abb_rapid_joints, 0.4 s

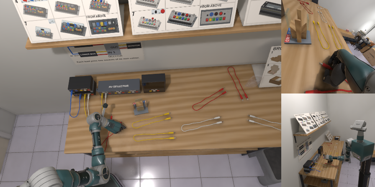R joints -10 16 32 94 -20 -106 125, 223 -535 -1, 8 -22 -97, -92 -39 1, 11, tips 17 28 107, 17 65 107, 6 44 74, -10 41 66, -21 39 60. Torso joints 852. Base. Camera -218 -510 1276, 37 -20 -91, -65 -76 -10
MoveAbsJ [-9.9,16.4,32.1,94.1,-19.6,-106.2,125.3], vmax, fine, tool0;
g_MoveTo 11.2;
Set_thumb [17.1,28.2,106.6];
Set_index [17.5,65.3,107.5];
Set_middle [6.2,43.5,73.9];
Set_ring [-10.1,40.5,65.8];
Set_little [-21.3,39.1,59.7];
Set_torso [852.4];
Set_base [0.0,0.0,0.0];

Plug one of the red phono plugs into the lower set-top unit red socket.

MoveAbsJ [-9.8,16.5,32.0,93.5,-19.3,-105.9,125.4], vmax, fine, tool0;
g_MoveTo 11.3;
Set_thumb [17.0,28.1,106.6];
Set_index [16.8,65.2,107.3];
Set_middle [6.2,43.6,74.0];
Set_ring [-10.2,40.5,65.3];
Set_little [-21.2,39.0,58.9];
